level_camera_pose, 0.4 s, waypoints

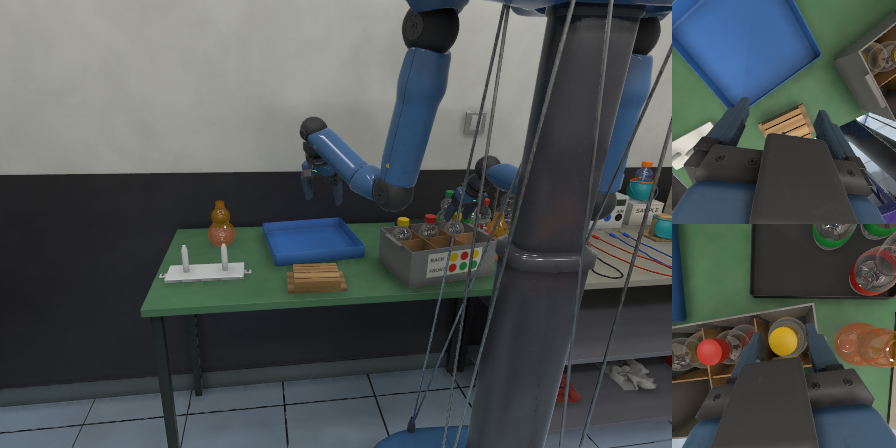R 417 480 1393, -19 85 49, 93 0 37, 60. L -26 401 1303, 14 96 26, 88 0 -47, 94. Base. Camera 636, 1 35 94, 100 -3 0
R604620598481585549593500537060 L494600576514596526588500453094 B500500500

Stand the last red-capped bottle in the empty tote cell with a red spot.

R611608606481585549593500537060
